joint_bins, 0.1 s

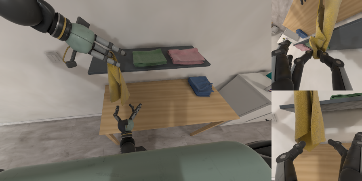R joints -12 7 -73 110 68 10 78, 403 37 247, 100 4 9, 4 -100 0, 61, tips 0 -40 145, 23 101 131, 0 39 147, -23 101 131. L joints 122 54 -83 125 -63 19 46, 485 71 559, 37 -57 -73, 71 68 -17, 0, tips 0 7 144, 23 -78 145, 0 -5 148, -23 -78 145. Torso joints 826. Base. Head -6 52. Camera 128 -6 765, 61 -7 -79, -10 -99 0

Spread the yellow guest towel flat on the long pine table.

130 127 130 126 126 126 129 126 128 128 128 128 128 128 128 128 128 128 128 128 128 128 128 128 128 128 128 0 128 128 128 128 128 128 128 128 128 128 128 128 128 128 128 128 128 128
